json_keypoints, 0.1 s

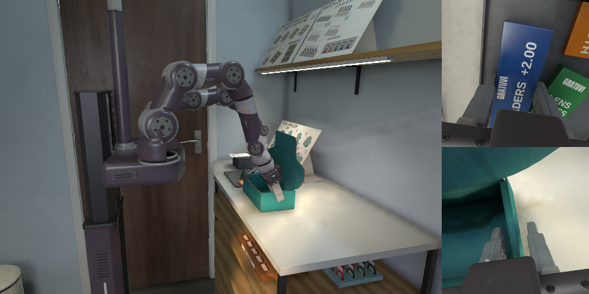R 502 -111 945, 41 0 -91, 0 -100 -1, 32. L 576 285 915, -1 0 -100, -100 -2 1, 51. Base. Camera 62 -1061 1363, 21 95 -22, 98 -22 0
{"right": {"points": [452.2, -111.5, 1053.8, 501.9, -84.9, 944.7, 501.8, -137.2, 944.4]}, "left": {"points": [576.6, 285.1, 1035.1, 540.4, 284.4, 915.3, 611.3, 285.5, 914.9]}, "base": [0.0, 0.0, 0.000]}

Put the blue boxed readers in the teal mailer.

{"right": {"points": [450.5, -111.1, 1058.1, 500.2, -84.5, 948.9, 500.1, -136.8, 948.7]}, "left": {"points": [576.5, 285.8, 1035.9, 541.9, 284.8, 916.2, 609.2, 285.9, 915.7]}, "base": [0.0, 0.1, 0.000]}
